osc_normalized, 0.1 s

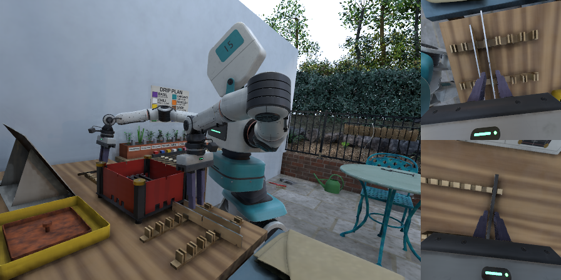R 630 -385 40, 12 7 -99, 47 -88 0, 19. L 288 206 78, -5 9 -99, 88 47 0, 28. Base. Camera 500 822 387, -37 -92 -14, -93 36 7

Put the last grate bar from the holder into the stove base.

[-0.001, 0.002, -0.023, 0.000, 0.003, 0.000, 1.00, 0.000, 0.000, 0.000, 0.000, 0.000, 0.000, 0.56, 0.000, 0.000, 0.000]
